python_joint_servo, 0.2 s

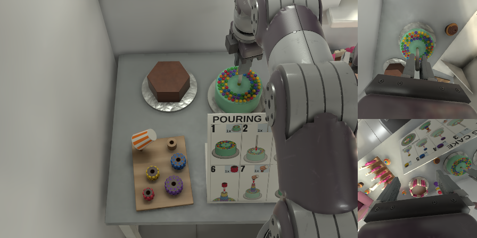R joints -20 15 27 118 0 20 54, 340 -87 307, 0 0 -100, 55 83 0, 94. L joints -13 68 18 51 0 43 103, 564 72 158, 0 0 -100, -100 -1 0, 18. Torso joints 783. Base. Camera -1 359 1004, 47 -10 -87, -26 -97 -3
right.servo_j([-0.352, 0.258, 0.474, 2.063, -0.001, 0.350, 0.936])
right.gripper.move(0.094)
left.servo_j([-0.228, 1.191, 0.319, 0.889, 0.001, 0.745, 1.805])
left.gripper.move(0.018)
torso.move(0.783)
base.move(0.000, 0.000, 0.000)

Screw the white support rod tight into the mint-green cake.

left.servo_j([-0.228, 1.189, 0.319, 0.889, 0.006, 0.747, 2.326])
